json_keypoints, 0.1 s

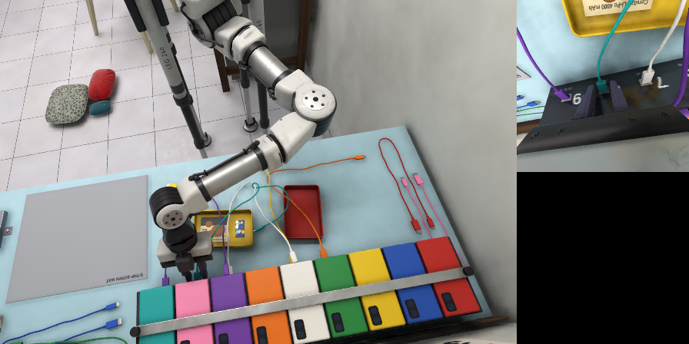R 782 -234 54, 44 -8 -89, 18 98 0, 27. Base. Camera 929 -93 795, -43 11 -90, 33 94 -5
{"arm": {"points": [728.9, -224.7, 161.4, 777.9, -257.2, 54.2, 786.2, -211.1, 54.3]}, "base": [0.0, 0.0, 0.000]}

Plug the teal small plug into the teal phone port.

{"arm": {"points": [727.9, -224.2, 164.3, 777.1, -256.6, 57.2, 785.4, -210.6, 57.3]}, "base": [0.3, -0.1, 0.000]}
